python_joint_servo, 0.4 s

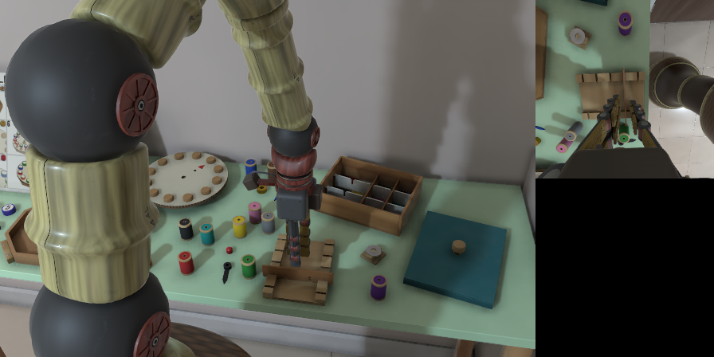R joints 6 15 42 101 0 22 76, 495 -49 86, 0 0 -100, -99 -13 0, 18. Torso joints 277. Base. Camera -217 -280 843, 74 29 -61, 33 -94 -5
arm.servo_j([0.109, 0.260, 0.732, 1.758, 0.005, 0.391, 1.330])
arm.gripper.move(0.018)
torso.move(0.277)
base.move(0.000, 0.000, 0.000)

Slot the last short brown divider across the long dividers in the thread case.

arm.servo_j([0.111, 0.321, 0.758, 1.722, 0.005, 0.342, 1.328])
